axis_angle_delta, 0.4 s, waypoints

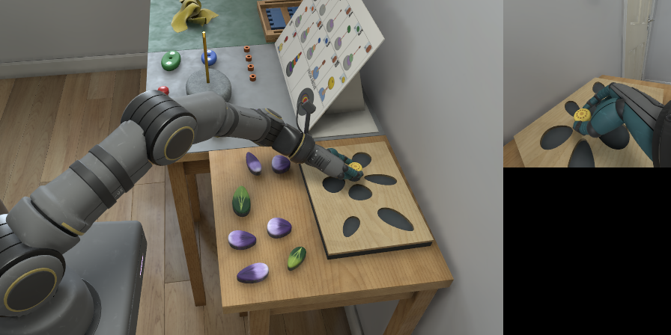R 602 340 51, 74 34 -58, 42 -91 0, 14, tips 13 21 104, 13 58 105, 5 38 53. Base. Camera 355 -326 778, 3 68 -73, 100 -4 0

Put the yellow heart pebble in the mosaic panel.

position: -0.1 0.1 -1.0; rotation: 0.28 -0.02 -0.96 1.6; gripper: 0.0; thumb: 0.1 1.2 -0.3; index: 0.1 -1.1 -0.3; middle: 0.0 0.0 0.0
